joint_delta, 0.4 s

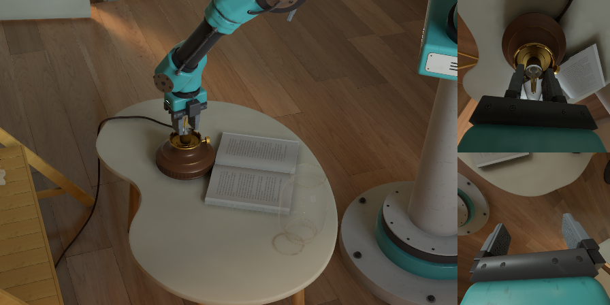R joints -6 59 106 105 -4 -16, 550 -37 306, 24 29 -93, 96 4 26, 94. L joints 20 79 65 144 -34 -33, 683 296 120, 0 0 -100, -67 -74 0, 34. Camera 192 1771 1265, 19 -76 -62, -96 -27 4

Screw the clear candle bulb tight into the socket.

L500500500500500498544
